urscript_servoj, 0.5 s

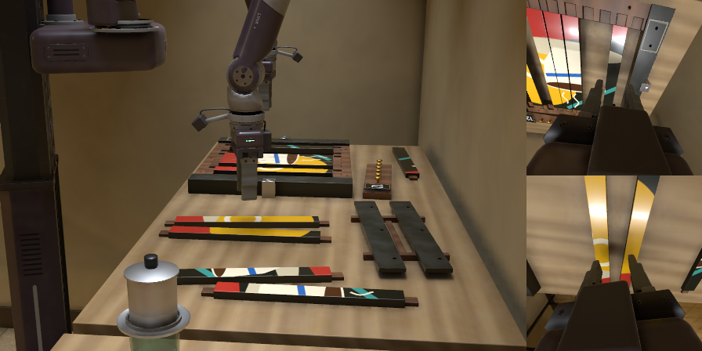R joints 24 53 30 116 -2 -19 -17, 275 -278 85, 0 1 -100, -7 -100 -1, 50. L joints 15 44 31 84 0 21 144, 454 291 152, 0 0 -100, 36 93 0, 41. Torso joints 892. Base. Camera 8 -1497 456, 23 94 -26, 97 -24 0
servoj([0.4106, 0.9201, 0.5262, 2.0323, -0.0430, -0.3352, -0.3025]) # right
rq_move(121) # right
servoj([0.2569, 0.7757, 0.5350, 1.4575, 0.0035, 0.3714, 2.5081]) # left
rq_move(145) # left
set_torso([0.892])
set_base([0.000, 0.000, 0.0000])

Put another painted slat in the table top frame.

servoj([0.5794, 0.9783, 0.5293, 1.9683, 0.0035, -0.3340, -0.2386]) # right
servoj([0.2562, 0.7765, 0.5347, 1.4565, 0.0012, 0.3717, 2.5110]) # left
set_base([0.000, 0.000, 0.0001])
